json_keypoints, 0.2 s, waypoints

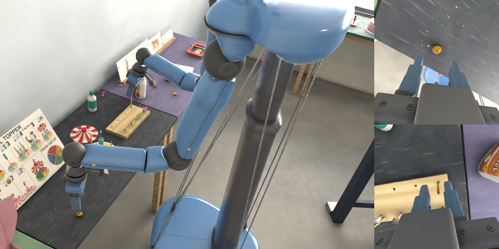R 431 -374 106, 25 -8 -97, -31 -95 0, 26. L 482 291 92, 2 -3 -100, 9 -100 3, 46. Base. Camera 162 1113 1141, -1 -78 -62, -99 -8 12
{"right": {"points": [401.3, -364.4, 221.4, 438.4, -352.4, 105.6, 423.9, -396.3, 105.6]}, "left": {"points": [479.3, 293.8, 212.1, 484.5, 258.0, 93.1, 478.9, 323.5, 91.3]}, "base": [0.0, 0.0, 0.000]}

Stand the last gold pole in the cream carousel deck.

{"right": {"points": [403.5, -364.7, 199.5, 440.8, -352.7, 83.7, 426.4, -396.7, 83.8]}, "left": {"points": [479.4, 293.9, 212.1, 484.6, 258.0, 93.0, 479.0, 323.5, 91.2]}}
